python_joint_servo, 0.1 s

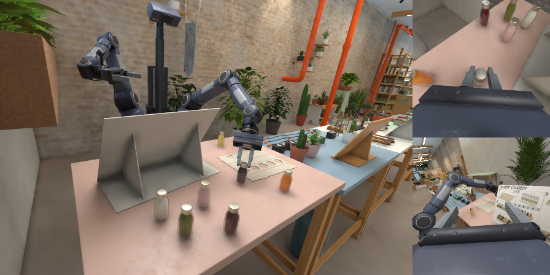R joints 15 -18 -10 128 67 79 68, 324 -156 338, 42 90 -7, 90 -43 -9, 110. L joints 13 53 7 59 17 34 117, 750 224 85, 60 -41 -68, -57 -82 -1, 28. Torso joints 485. Base. Camera 1312 -148 403, -88 33 -33, 32 94 9
right.servo_j([0.258, -0.313, -0.178, 2.239, 1.170, 1.381, 1.193])
right.gripper.move(0.110)
left.servo_j([0.220, 0.928, 0.125, 1.022, 0.292, 0.591, 2.044])
left.gripper.move(0.028)
torso.move(0.485)
base.move(0.000, 0.000, 0.000)

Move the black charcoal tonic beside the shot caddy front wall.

left.servo_j([0.220, 0.928, 0.125, 1.023, 0.292, 0.591, 2.044])
left.gripper.move(0.050)
